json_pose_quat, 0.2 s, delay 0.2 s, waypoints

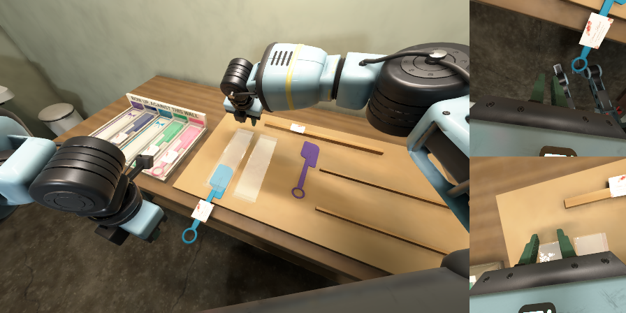R 699 -125 65, 40 -24 -89, -51 -86 0, 37. L 361 149 60, 0 0 -100, -50 -86 0, 14. Base. Head -8 49. Camera 219 -11 438, 65 -9 -75, -14 -99 0
{"right": {"position": [0.699, -0.125, 0.065], "rotation": [0.065, 0.937, -0.257, 0.230], "gripper": 0.037}, "left": {"position": [0.361, 0.149, 0.060], "rotation": [0.000, -0.965, 0.261, 0.001], "gripper": 0.014}, "base": [0.000, 0.000, 0.000], "head": [-0.141, 0.854]}

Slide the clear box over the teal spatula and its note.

{"right": {"position": [0.703, -0.127, 0.064], "rotation": [0.064, 0.936, -0.257, 0.233]}, "left": {"position": [0.359, 0.148, 0.059]}}
